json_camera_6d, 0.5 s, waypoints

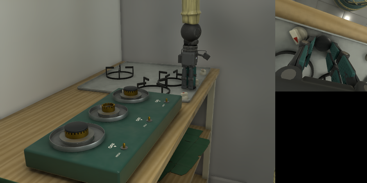R 229 -36 1314, 1 95 32, -38 30 -88, 39. Camera 417, -1 -95 -32
{"arm": {"position": [0.229, -0.036, 1.314], "rotation": [0.925, 0.108, -0.364, -0.379, 0.299, -0.876], "gripper": 0.039}}

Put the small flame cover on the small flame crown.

{"arm": {"position": [0.229, -0.048, 1.310], "rotation": [0.925, 0.108, -0.363, -0.379, 0.299, -0.876], "gripper": 0.029}}
